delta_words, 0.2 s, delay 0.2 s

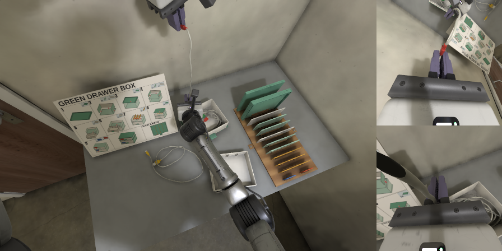R -2 624 403, -11 32 94, 99 0 12, 3. L -30 285 414, 12 99 11, -74 17 -65, 5. Base. Head 17 66. Camera 802, 0 91 41, 100 0 0

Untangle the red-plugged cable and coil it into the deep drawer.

R right 10 down 42 near 21 tipaway 0 close 3 L right 4 down 43 near 26 tipnear 3 ccw 8 tipleft 2 close 5 B500500500
